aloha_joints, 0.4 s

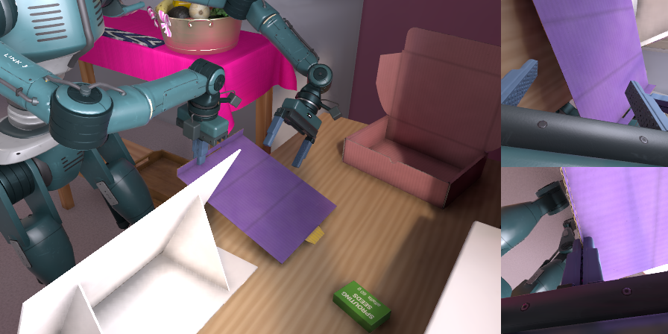R joints 69 1 -93 86 -101 84 4, 345 88 122, -16 3 -99, 97 -16 -17, 1. L joints 73 46 -107 62 148 -65 142, 493 233 102, -12 -73 -67, -41 -58 71, 110. Torso joints 477. Base. Camera 860 -662 674, -38 75 -54, 89 46 0
[1.273, 0.801, -1.873, 1.074, 2.580, -1.129, 2.473, 1.00, 1.205, 0.017, -1.625, 1.494, -1.764, 1.470, 0.075, 0.00, 0.477, 0.000, 0.000, 0.000]

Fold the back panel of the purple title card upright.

[1.272, 0.800, -1.873, 1.074, 2.580, -1.128, 2.473, 1.00, 1.205, 0.018, -1.625, 1.493, -1.764, 1.470, 0.074, 0.00, 0.477, 0.023, 0.063, -0.147]
